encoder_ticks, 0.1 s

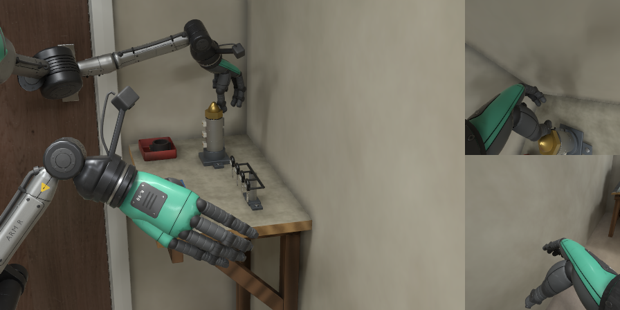R joints 8 23 4 141 11 -82 89, 494 -243 248, 65 50 -57, 58 -81 -5, 96, tips 15 -12 123, 21 106 124, 4 106 125, -13 107 122, -28 104 102. L joints 49 52 -18 64 27 -75 42, 581 598 136, 1 0 -100, -62 -78 -1, 40, tips 15 -25 123, 24 -80 125, 6 -80 125, -10 -40 66, -22 -39 59. Torso joints 270. Base. Camera 432 -1109 692, 9 92 -37, 100 -9 0
2133,2312,2094,3650,2168,1112,3060,96,15,-12,123,21,106,124,4,106,125,-13,107,122,-28,104,102,2609,2639,1839,2776,2353,1196,2522,40,15,-25,123,24,-80,125,6,-80,125,-10,-40,66,-22,-39,59,270,0,0,2048

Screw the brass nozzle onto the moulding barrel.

2133,2312,2095,3652,2169,1112,3060,96,15,-12,123,21,106,124,4,106,125,-13,107,122,-28,104,102,2563,2654,1852,2843,2359,1171,2558,52,20,-13,124,24,-80,125,6,-80,125,-10,-40,66,-21,-39,59,270,0,0,2048
